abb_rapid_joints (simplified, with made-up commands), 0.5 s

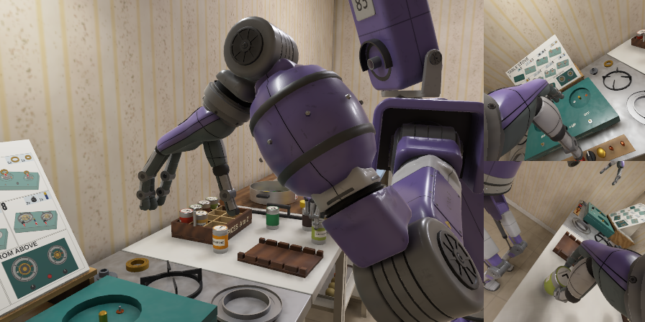R joints 111 90 -106 132 106 -49 -55, 305 -226 905, 0 0 -100, 11 99 0, 25, tips 15 19 124, 15 74 125, 7 43 72, -10 40 64. L joints 29 71 46 117 80 -106 13, 370 442 1146, 0 0 -100, -100 0 0, 96, tips 15 12 123, 21 -106 124, 4 -106 125, -13 -107 122. Torso joints 430. Base. Camera 124 882 1292, 36 -92 -17, -93 -36 -1
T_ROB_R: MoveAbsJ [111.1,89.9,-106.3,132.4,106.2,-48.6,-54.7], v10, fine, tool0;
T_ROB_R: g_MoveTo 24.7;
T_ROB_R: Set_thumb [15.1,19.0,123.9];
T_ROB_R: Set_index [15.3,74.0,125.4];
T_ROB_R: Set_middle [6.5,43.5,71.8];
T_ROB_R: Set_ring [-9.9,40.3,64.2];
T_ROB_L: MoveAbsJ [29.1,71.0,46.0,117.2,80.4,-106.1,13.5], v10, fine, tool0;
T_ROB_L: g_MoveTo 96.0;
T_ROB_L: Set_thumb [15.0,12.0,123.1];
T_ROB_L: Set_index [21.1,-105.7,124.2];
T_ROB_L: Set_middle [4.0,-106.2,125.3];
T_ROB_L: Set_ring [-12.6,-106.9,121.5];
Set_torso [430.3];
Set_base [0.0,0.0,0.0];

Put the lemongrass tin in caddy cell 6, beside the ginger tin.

T_ROB_R: MoveAbsJ [115.2,84.3,-103.2,126.9,106.9,-49.3,-44.0], v150, fine, tool0;
T_ROB_R: g_MoveTo 9.7;
T_ROB_R: Set_thumb [16.1,36.7,121.0];
T_ROB_R: Set_index [17.1,57.9,122.0];
T_ROB_R: Set_middle [6.5,43.5,67.2];
T_ROB_R: Set_ring [-9.9,40.3,59.5];
T_ROB_L: MoveAbsJ [29.0,70.9,45.9,117.2,80.3,-106.0,13.4], v10, fine, tool0;
Set_torso [431.2];
Set_base [0.0,0.1,0.0];
